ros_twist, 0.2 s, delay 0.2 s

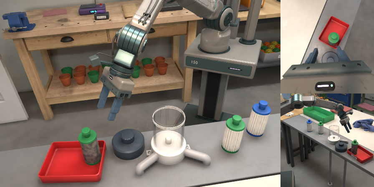R 806 -161 219, 41 -25 -87, -50 -87 2, 62. Camera 1222 202 650, -71 -41 -57, -46 89 -6

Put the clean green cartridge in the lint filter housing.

twist: {linear: {x: -0.115, y: 0.201, z: -0.006}, angular: {x: 0.13, y: 0.29, z: 0.29}}
gripper: {position: 0.062}
